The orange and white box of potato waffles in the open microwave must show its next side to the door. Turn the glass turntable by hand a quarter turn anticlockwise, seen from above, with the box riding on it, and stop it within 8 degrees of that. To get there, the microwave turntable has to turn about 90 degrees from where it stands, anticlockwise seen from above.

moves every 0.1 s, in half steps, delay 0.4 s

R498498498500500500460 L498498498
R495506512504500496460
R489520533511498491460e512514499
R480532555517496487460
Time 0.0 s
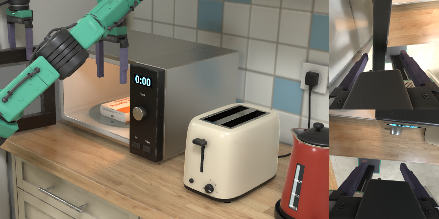C518 R466597609500600500574500432080e444565546 L390597671500600500574500432080e322560652

R472540572523494484460 L498500500
R470542580528494480469e514516501
R466542582528494480500
R466542582527494482500
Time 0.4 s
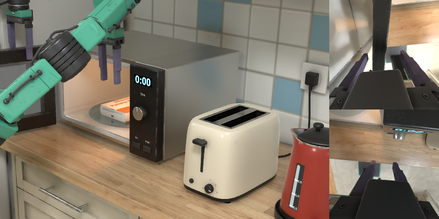C518 R464601616506600507575500433031e446567546 L390597671500600500574500432080e322560652

R468540582529494482500
R468540582530492480500
R467540584528492480500
R467538584528494480500e487492539
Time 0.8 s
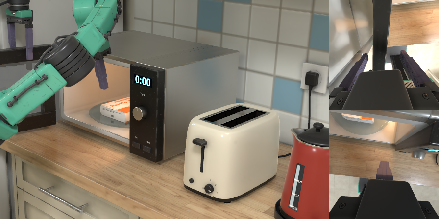C518 R457611634520594527578502437000e448570547 L390597671500600500574500432080e322560652

R469538584528494480500e482490545
R470536582528494480500e480492553
R472536582530494480500e475494560
R473538584530492480500e469498568
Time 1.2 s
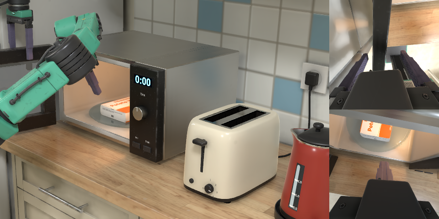C518 R451620653531583546581502441000e446569554 L390597671500600500574500432080e322560652

R475538584528492480500
R480534579525494482500
R485528569523496484500
R490522555517496487500
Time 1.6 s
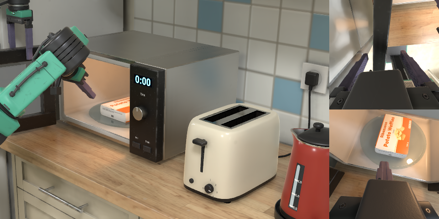C518 R445629672540566563584502445000e441568568 L390597671500600500574500432080e322560652

R493516542
R498510524
hold
hold
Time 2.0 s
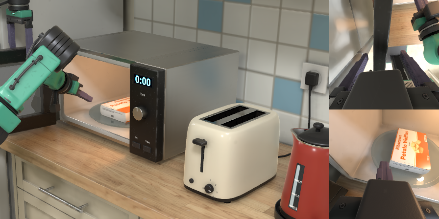C518 R441636688544551574586500449000e433571582 L390597672500600500574500432080e322560652

hold
hold
hold
R500498496
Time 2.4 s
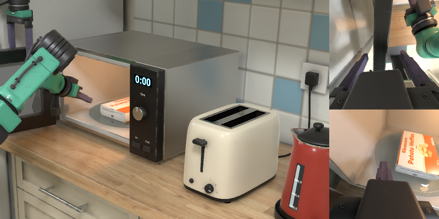C518 R441638691544550575586500449000e432573585 L390597672500600500574500432080e322560652

R500496496
R500496496
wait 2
R511508515
R519518534
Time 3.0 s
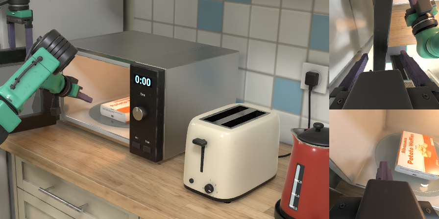C518 R441637691544550575586500449000e432573585 L390597672500600500574499432080e322560652

R521526538
R519530534
R512530521
R506526506e511534511
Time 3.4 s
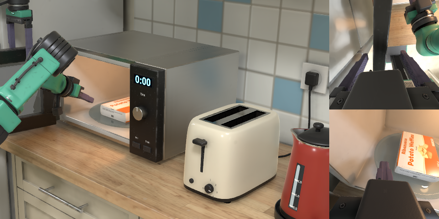C518 R443639694544550575586500449000e432576587 L390597671500600500574500432080e322560652

R502520498
R502514494
R497506486500500500500
R498506472500502502500
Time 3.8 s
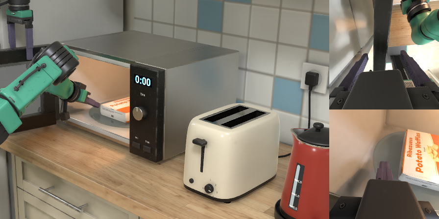C518 R446646700544550574586500449000e433584592 L390597672500600500574499432080e322560652

R499506458500504502500
R504506444498506500500
R511506435498506500500
R520506429498506502500
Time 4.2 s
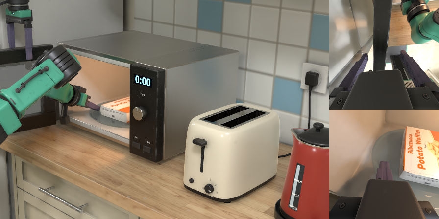C518 R446647697545549575586500449000e434583590 L390597671500600500574499432080e322560652

R530506430498506502500
R537506435498506502500
R545506439496508502500
R553506444498508502500e536508453
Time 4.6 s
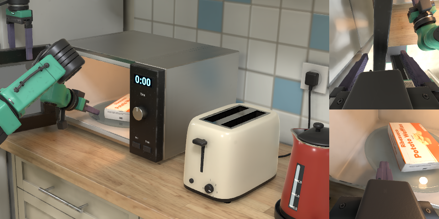C518 R448647684548549573584500446000e438578583 L390597672500600499574499432080e322560652

R558506452498506500500e542520451
R563506461498506500500e540526453
R562506471498506502500e529522462
R558506478498506502500e522522472
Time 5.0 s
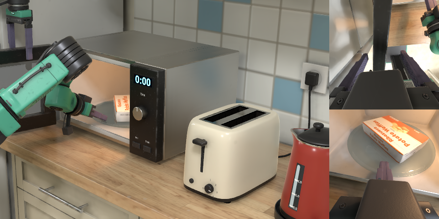C518 R458647672550549571581500442000e445576572 L390597672500600500574499432080e322560652

R547506488500506500500e520524477
R533506493e513518487
R516506495e506510496
hold
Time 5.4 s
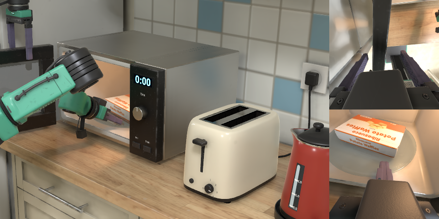C518 R471647665553550569579500439000e452581563 L390597671500600500574500432080e322560652

hold
R500488496
R496472494496500502500
R474470478491500507500
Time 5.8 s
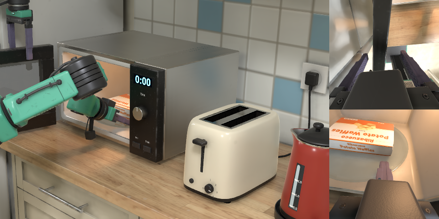C518 R475647665554549568578500438000e453583561 L390597671500600500574500432080e322560652

R447480458485500513540
R428488444479500516540
R415492437474500520540
R411494435474500522540
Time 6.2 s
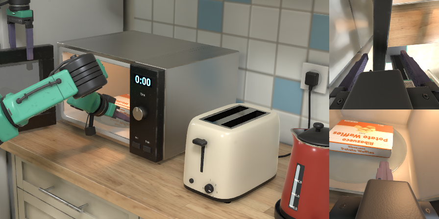C518 R473643663553553567578500438000e453580558 L391597672500600500574500432080e322560652

R413496435474500520537
R428496440477500518500
R446494452483500515500e493488485
R470496472489500509500e494492494
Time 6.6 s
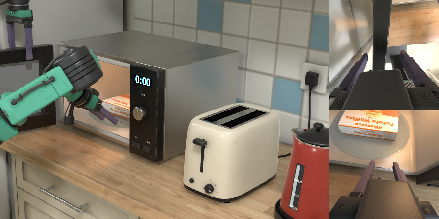C518 R456641650544570556578500438072e451575552 L390597671500600500574499432080e322560652

R489500489
hold
hold
hold
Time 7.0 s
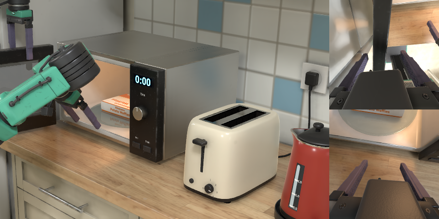C518 R444640640537580547578500438080e450573548 L390597671500600500574500432080e322560652

hold
R496498498
hold
hold
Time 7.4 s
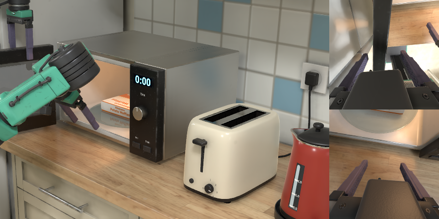C518 R444641640536581546578500438080e450573548 L390597672500600500574500432080e322560652

hold
hold
hold
hold
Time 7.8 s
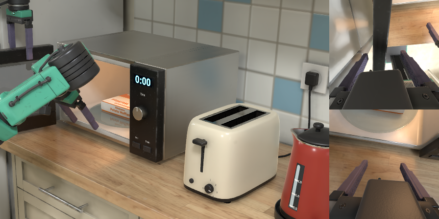C518 R444640640536581546578500438080e450573548 L390597671500600500574500432080e322560652

hold
hold
hold
hold
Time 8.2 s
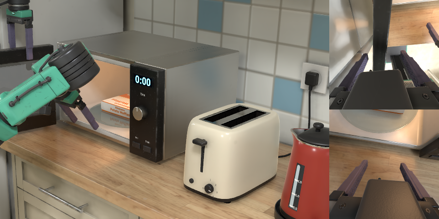C518 R444640640536581546578500438080e450573548 L390597671500600500574500432080e322560652

hold
hold
hold
hold
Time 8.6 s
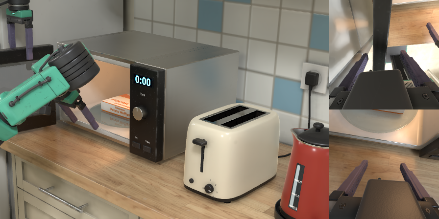C518 R444640640536581546578500438080e450573548 L390597671500600500574500432080e322560652

done
